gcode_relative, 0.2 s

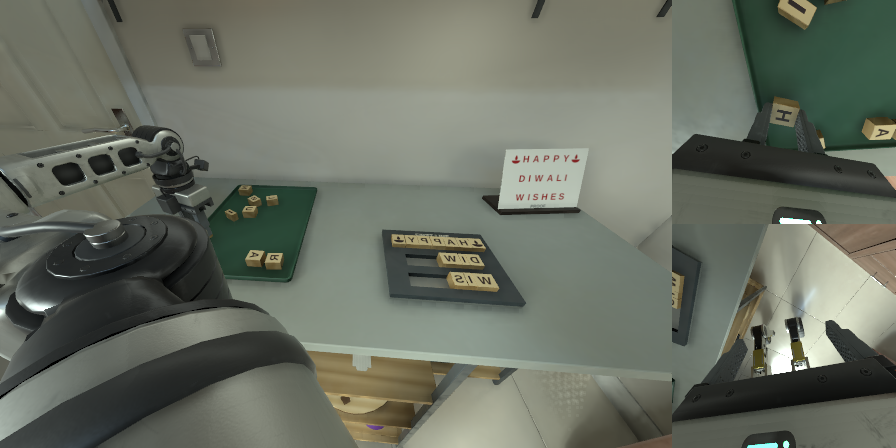R 387 -116 184, 0 0 -100, 0 -100 0, 110. L 94 611 47, 0 0 -100, 49 -87 0, 33. Base. Head 52 37. Camera 93 69 391, 49 63 -61, 79 -62 0

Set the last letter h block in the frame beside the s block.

T2 G91 G1 X3.8 Y-3.0 Z18.9 A0.0 B0.0 C-2.0 S20.3
